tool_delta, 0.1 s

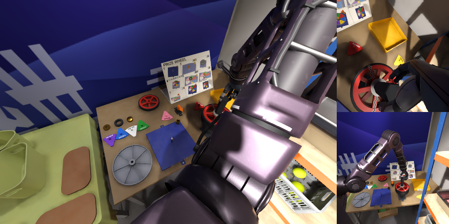R 265 418 429, -36 90 -23, 77 43 48, 49, tips 12 8 104, 20 70 105, 5 70 105, -8 33 56, -18 33 50. Base. Head -48 50. Camera 699, 0 77 64, 100 0 0

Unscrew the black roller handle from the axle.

R499499500501525553501t500500500i499501500m500500500r500500500l500500500 B500500500
